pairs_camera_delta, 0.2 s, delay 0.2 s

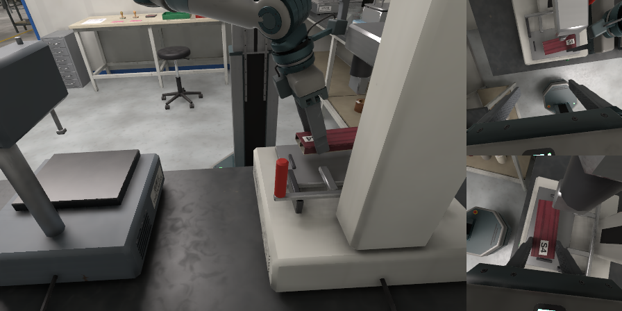R 172 -37 573, 37 73 58, 12 58 -81, 59. L 290 -281 559, 4 81 58, -100 6 -1, 128. Camera 474, -4 -81 -58

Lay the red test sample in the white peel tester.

R: position x=+5 y=+2 z=-2 rotation rx=+0.2 ry=+3.7 rz=+2.2 grip=-10 | L: position x=+0 y=+0 z=+0 rotation rx=-0.1 ry=+0.0 rz=+0.0
